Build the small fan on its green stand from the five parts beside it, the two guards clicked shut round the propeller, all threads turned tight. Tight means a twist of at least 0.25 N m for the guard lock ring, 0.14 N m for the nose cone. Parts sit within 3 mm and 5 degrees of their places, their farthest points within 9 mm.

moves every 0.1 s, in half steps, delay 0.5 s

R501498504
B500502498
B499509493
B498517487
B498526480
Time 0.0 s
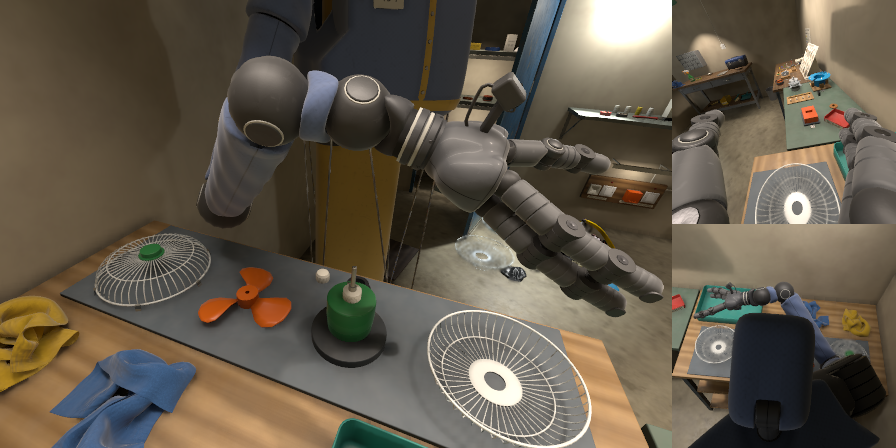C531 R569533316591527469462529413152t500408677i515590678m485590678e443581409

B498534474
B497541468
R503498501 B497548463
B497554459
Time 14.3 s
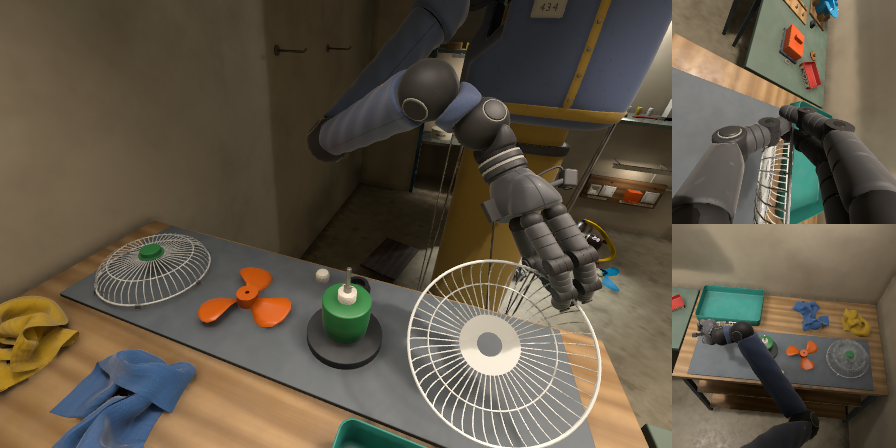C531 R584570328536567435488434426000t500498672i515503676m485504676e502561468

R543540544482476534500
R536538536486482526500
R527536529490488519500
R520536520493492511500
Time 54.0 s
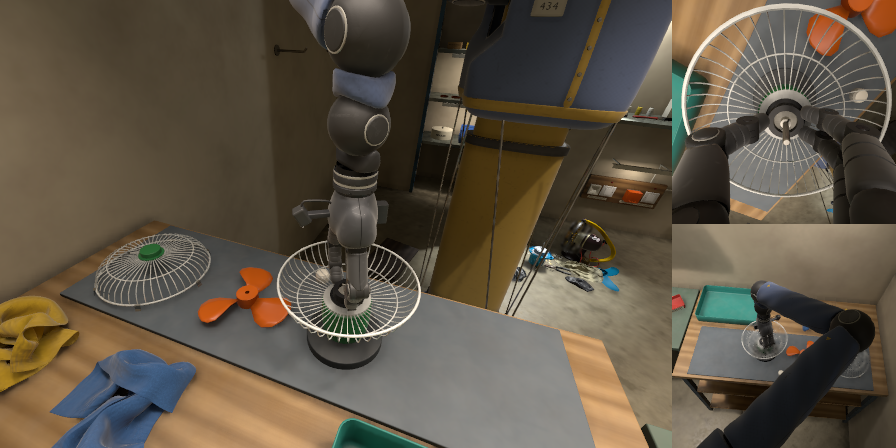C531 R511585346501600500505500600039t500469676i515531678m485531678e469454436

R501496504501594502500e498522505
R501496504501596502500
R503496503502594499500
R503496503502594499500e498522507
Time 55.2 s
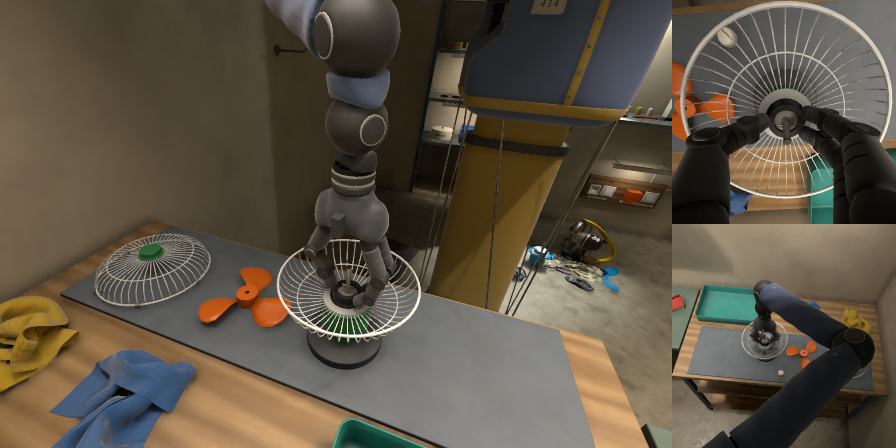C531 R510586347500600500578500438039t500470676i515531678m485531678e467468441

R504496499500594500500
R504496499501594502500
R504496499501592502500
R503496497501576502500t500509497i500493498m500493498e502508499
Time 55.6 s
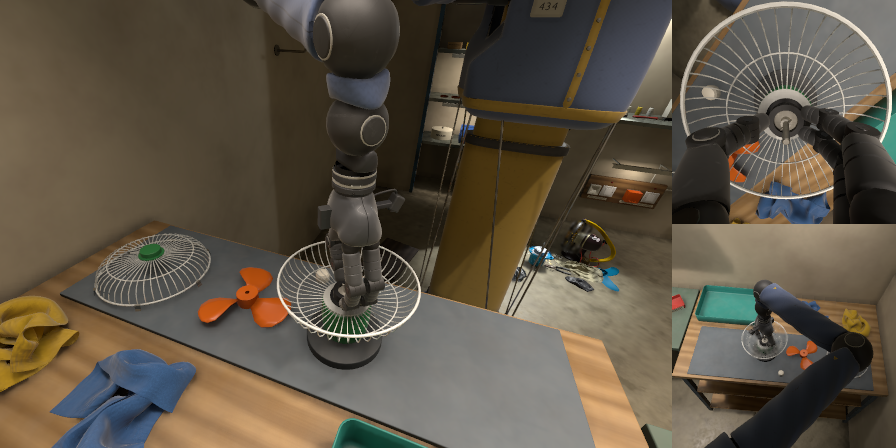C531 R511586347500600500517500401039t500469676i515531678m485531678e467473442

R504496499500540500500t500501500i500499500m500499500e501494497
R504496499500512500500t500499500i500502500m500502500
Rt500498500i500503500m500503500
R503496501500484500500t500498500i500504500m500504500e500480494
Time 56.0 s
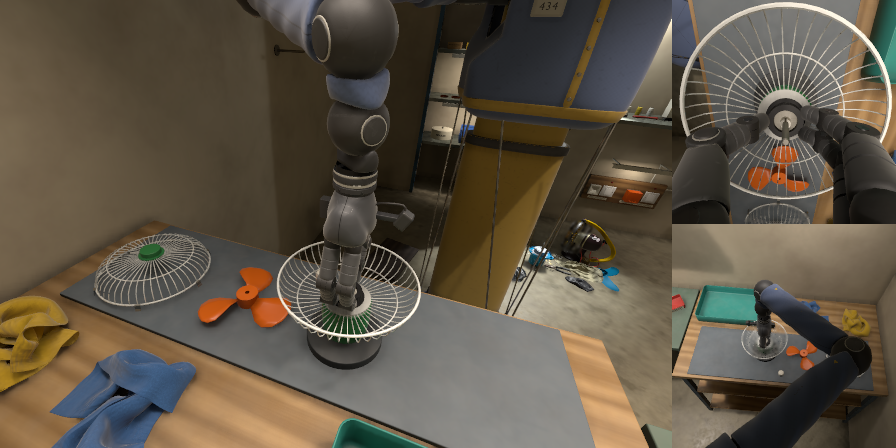C531 R511586347500600500448500415039t500469677i515530678m485530678e467477443

R503498501500450500500t500497500i500504500m500504500
R501496502498424501500m500502500e499476496
R501496504497414499500
R501496504499408498500
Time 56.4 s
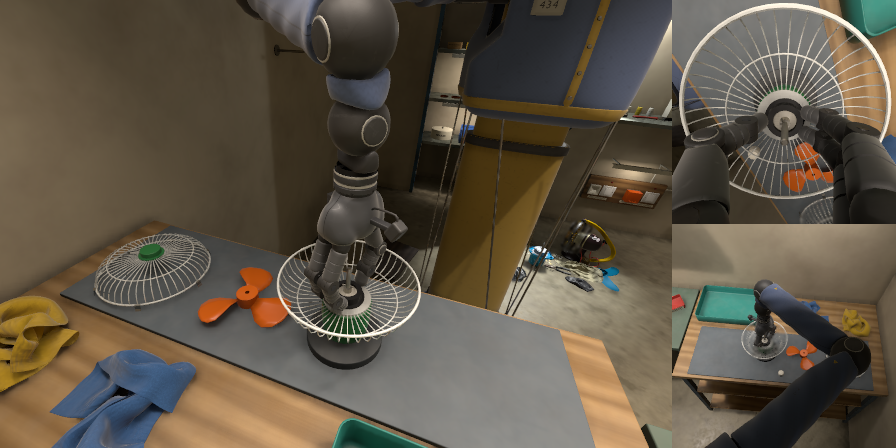C531 R511586347500600500426500432043t500466677i515531678m485532678e468476442

R499498504500408500500e502484495
R500498500500406500500
R502496499500408500500
R503498501500408500500e501484497
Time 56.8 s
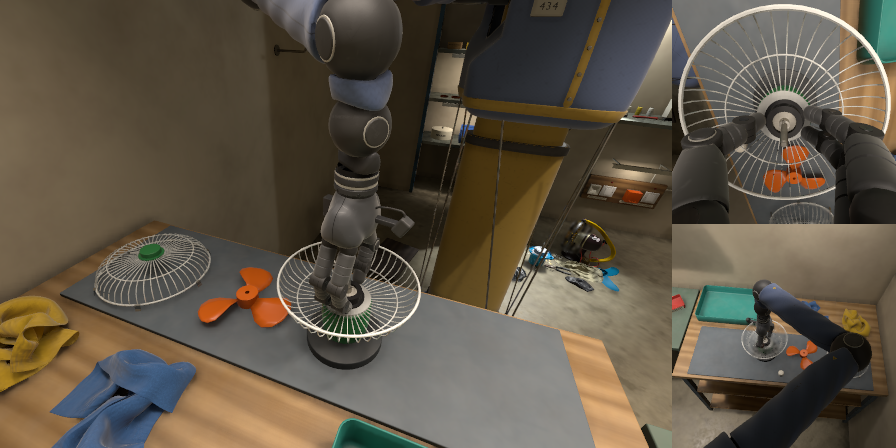C531 R511586347500600500461500408049t500463677i515535678m485535678e467470441

R502496499497406499500
R502496499499406498500e502480495
R501496502500406500500
R502496499498406501500e503482490
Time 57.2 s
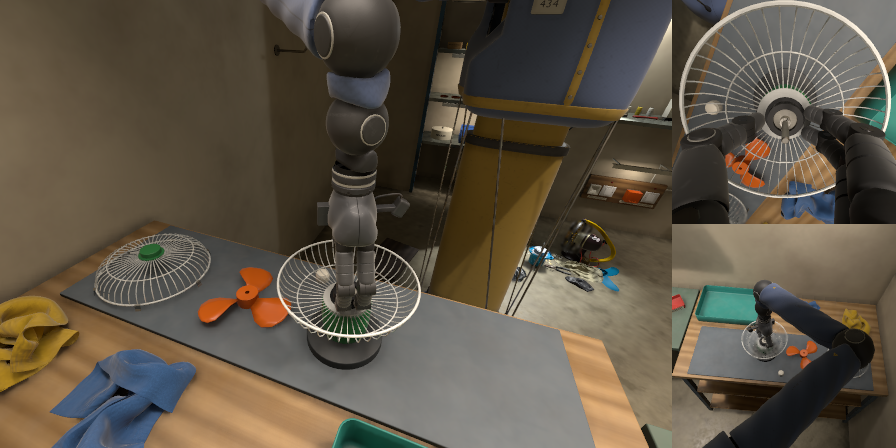C531 R511586347500600500530500405050t500463677i515536678m485535678e468466440

R504496499497406499500
R504496501500406500500e504480488
R502496499500406500500
R502498499500408500500e505480490
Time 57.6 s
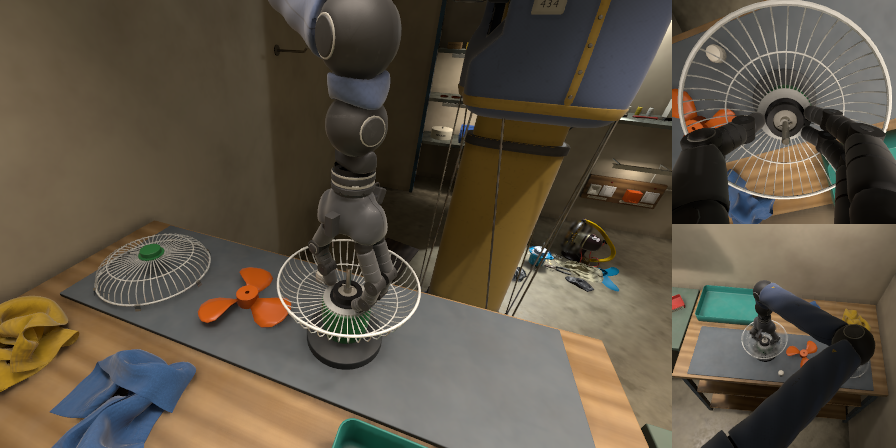C531 R510586347500600500585500448050t500463677i515536678m485535678e468462439

R503498501499414498500
R503494501499412498500
R504496501498406501500
R504496501498404501500
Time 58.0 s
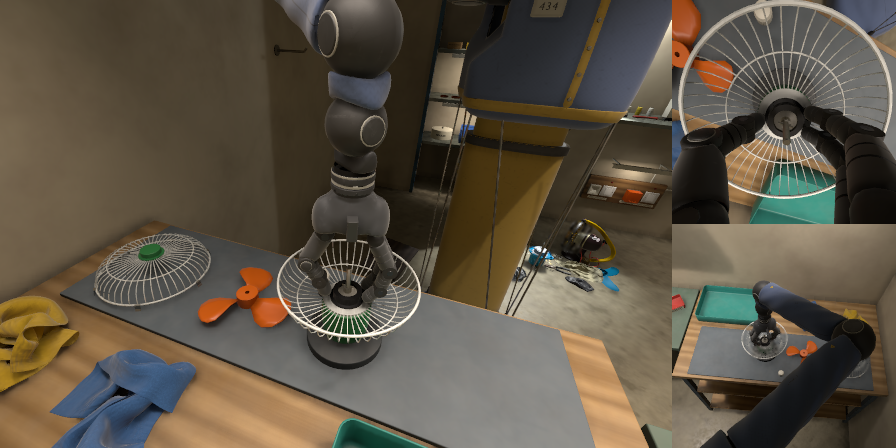C531 R510586346500600500598500518050t500463677i515536678m485535678e469457437

R504498501499402498500
R504496501499402498500
R503496501498402501500
R503498503498402501500e509476488
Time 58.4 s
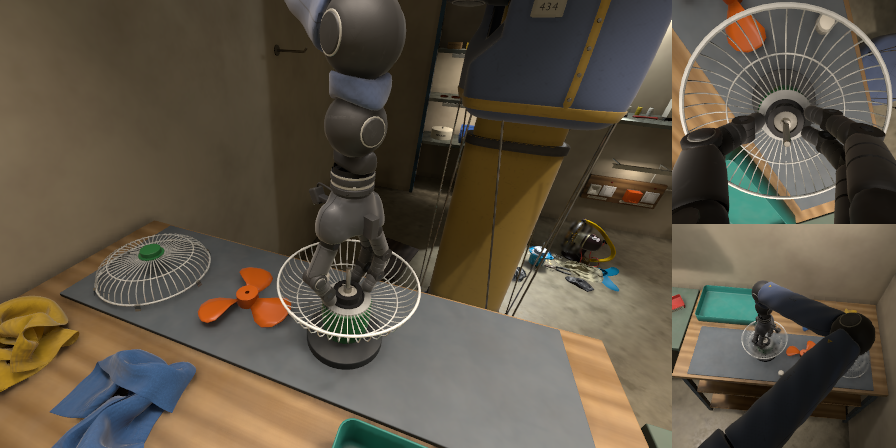C531 R510586346501600500565500576050t500463677i515536678m485535678e470452435

R505496502499402498500
R504496501499402498500
R503498503500402500500e515474482
R503496503497402499500t500504500i500497500m500497500
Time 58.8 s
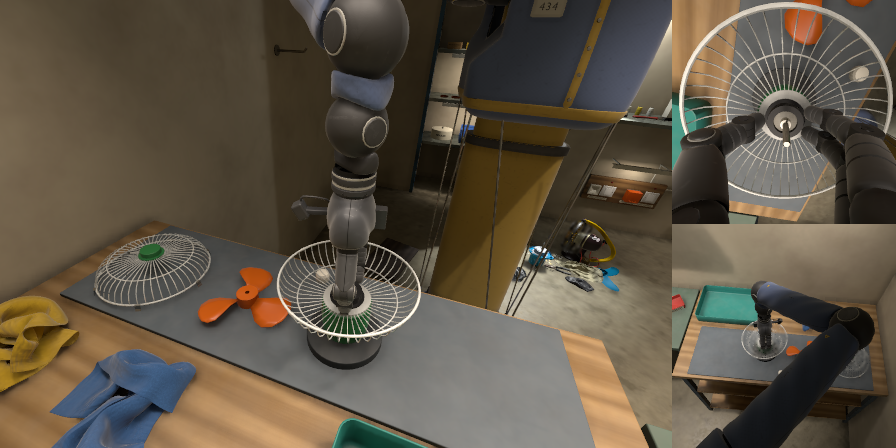C531 R511586346500600500495500600050t500463677i515536678m485535678e472448433

R503496503497426499500t500506500i500495500m500495500e503494497
R503496501500456500500t500506500i500495500m500495500e495516504
R503496501500480500500t500500499i500495500m500495500
R503498501500494500500t500506498i500497499m500497499
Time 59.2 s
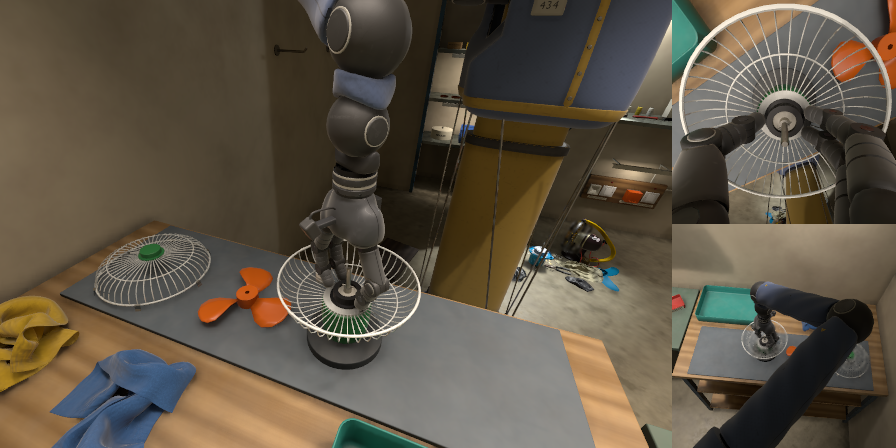C531 R511586346500600500428500570050t500463677i515536678m485535678e474441430

Rt500513496i500492498m500493498
R503496501t500520494i500488496m500489496
R503496501500504500500m500488496
R500496500500534500500t500519494i500487496
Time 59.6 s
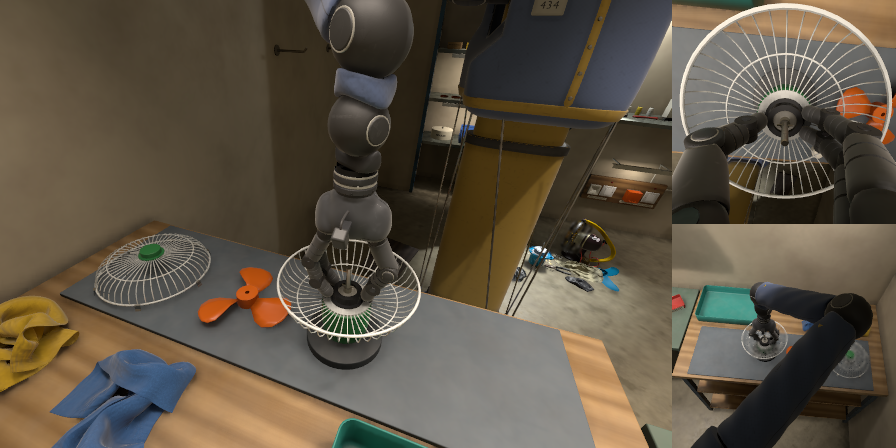C531 R511586346500600500404500529042t500467677i515532678m485531678e474441431

R500496500501572502500m500487497
R500496500501592502500
R498496501501596502500i500488497
R498496501501598502500
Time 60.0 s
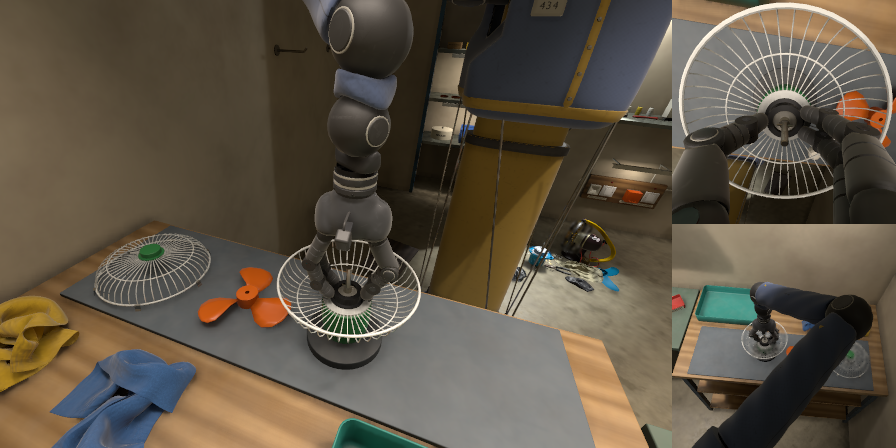C531 R511586346500600500404500528040t500468676i515530678m485530678e474441431

R498496501501598502500e493530509
R499496503501598502500
R499496503501598502500
R499496503503598501500e494526506
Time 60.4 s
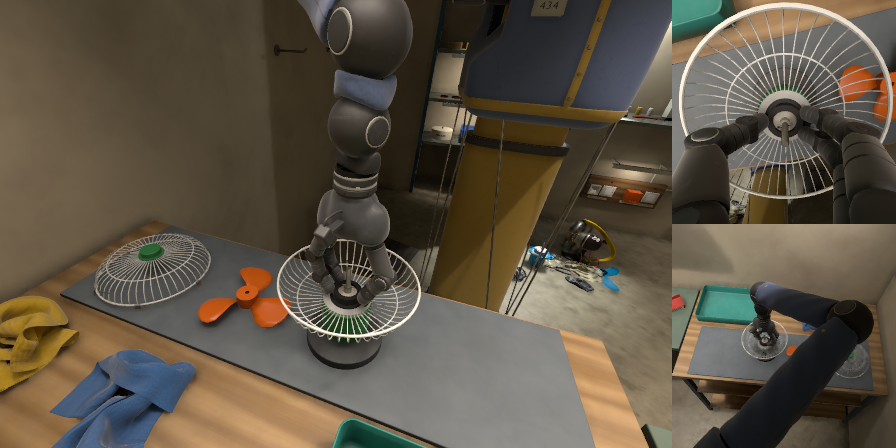C531 R511586346500600500432500573039t500468676i515530678m485530678e472447433

R499496503503598501500
R499498504501596502500
R499496504501596502500e494528508
R499496504503598501500
